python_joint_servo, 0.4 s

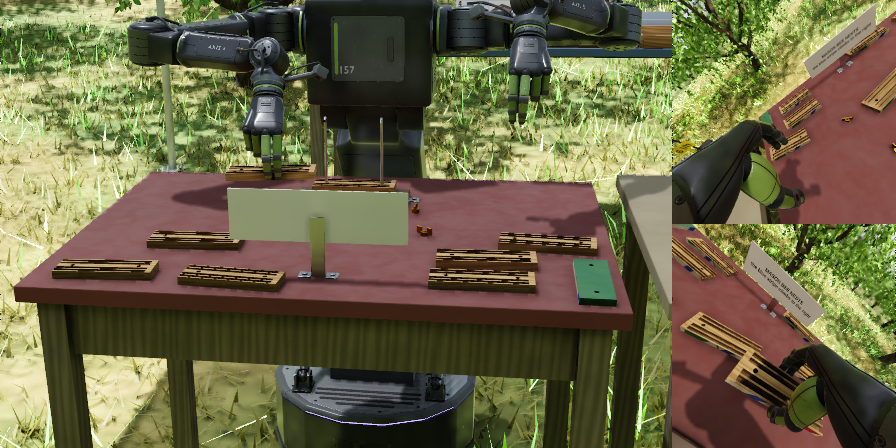R joints 91 47 -93 122 53 -75 75, 471 -130 108, 1 1 -100, 99 10 1, 50, tips 15 15 124, 24 80 125, 7 80 125, -11 43 56, -22 42 51. L joints 104 83 -84 127 79 -78 46, 409 326 213, -1 -3 -100, -100 -1 1, 69, tips 15 -4 125, 24 -89 125, 6 -89 125, -10 -40 66, -21 -39 59. Torso joints 355. Base. Camera 2244 297 616, -93 -16 -32, -17 99 -2
right.servo_j([1.590, 0.813, -1.630, 2.126, 0.932, -1.312, 1.312])
right.gripper.move(0.050)
right.move_thumb(0.015, 0.015, 0.124)
right.move_index(0.024, 0.080, 0.125)
right.move_middle(0.007, 0.080, 0.125)
right.move_ring(-0.011, 0.043, 0.056)
right.move_little(-0.022, 0.042, 0.051)
left.servo_j([1.820, 1.456, -1.462, 2.219, 1.377, -1.364, 0.798])
left.gripper.move(0.069)
left.move_thumb(0.015, -0.004, 0.125)
left.move_index(0.024, -0.089, 0.125)
left.move_middle(0.006, -0.089, 0.125)
left.move_ring(-0.010, -0.040, 0.066)
left.move_little(-0.021, -0.039, 0.059)
torso.move(0.355)
base.move(0.000, 0.000, 0.000)

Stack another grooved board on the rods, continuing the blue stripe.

right.servo_j([1.697, 0.606, -1.559, 2.221, 1.055, -1.561, 1.558])
right.gripper.move(0.035)
right.move_thumb(0.017, 0.035, 0.121)
right.move_index(0.023, 0.070, 0.124)
right.move_middle(0.006, 0.070, 0.123)
right.move_little(-0.021, 0.041, 0.051)
left.servo_j([1.821, 1.455, -1.462, 2.218, 1.378, -1.365, 0.797])
left.gripper.move(0.070)
left.move_middle(0.006, -0.090, 0.125)
